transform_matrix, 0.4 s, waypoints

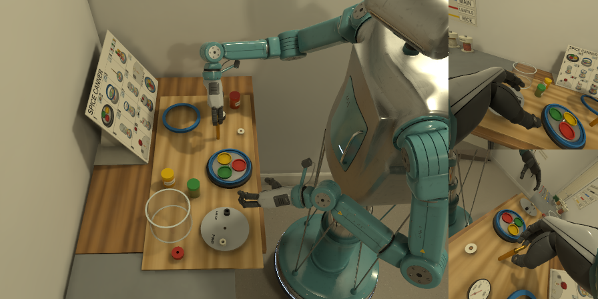R 481 -220 125, 0 0 -100, 2 100 0, 28, tips 15 25 125, 24 68 125, 6 69 125. L 377 93 152, 41 -71 -57, -86 -50 0, 80, tips 15 0 125, 21 -94 126, 4 -94 125. Base. Camera 478 749 1180, -1 -62 -79, -100 3 -1
right matrix: -1.000 0.019 -0.002 0.481 0.019 1.000 0.004 -0.220 0.002 0.004 -1.000 0.125; gripper: 0.028; thumb: 0.015 0.025 0.125; index: 0.024 0.068 0.125; middle: 0.006 0.069 0.125
left matrix: 0.287 -0.865 0.412 0.377 -0.497 -0.503 -0.707 0.093 0.819 -0.002 -0.574 0.152; gripper: 0.080; thumb: 0.015 0.000 0.125; index: 0.021 -0.094 0.126; middle: 0.004 -0.094 0.125
base: 0.000 0.000 0.000

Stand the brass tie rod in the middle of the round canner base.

right matrix: -1.000 0.024 0.000 0.481 0.024 1.000 0.005 -0.220 0.000 0.005 -1.000 0.099
left gripper: 0.079; thumb: 0.015 0.001 0.124
base: 0.000 -0.001 0.000
